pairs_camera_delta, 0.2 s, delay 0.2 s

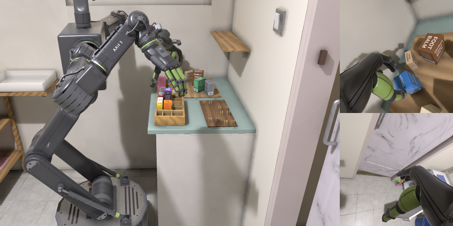R -6 -82 972, 0 90 44, 87 22 -44, 96, tips 15 -12 123, 21 106 124, 4 106 125, -13 107 122, -28 104 102. L 40 -308 1887, 0 89 46, -63 35 -69, 55, tips 15 -12 124, 24 -81 126, 7 -82 126, -10 -40 66, -22 -39 60. Base. Camera 708, 0 -89 -45

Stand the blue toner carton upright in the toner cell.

R: position x=+0 y=+0 z=+0 thumb thumb_x=+0 thumb_y=+0 thumb_z=+0 | L: position x=+0 y=+8 z=+0 grip=+1 thumb thumb_x=+0 thumb_y=+0 thumb_z=+0 index index_x=+0 index_y=+0 index_z=+0 middle middle_x=+0 middle_y=+0 middle_z=+0 ring ring_x=+0 ring_y=+0 ring_z=+1 little little_x=+0 little_y=+0 little_z=+0 | base forward=+0 left=+0 turn_left=+0.0
